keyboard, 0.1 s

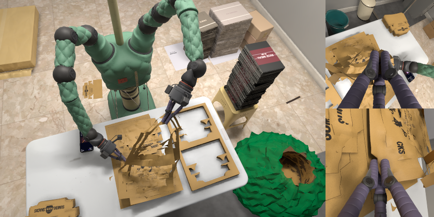R -179 1216 329, 75 50 -44, 43 -87 -25, 5. L 38 777 375, -49 53 -69, -71 -71 -4, 5. Camera 1989, 3 87 49, 100 -4 0

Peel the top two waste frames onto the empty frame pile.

R> x5 L> d2 r4 s7 e1 x5
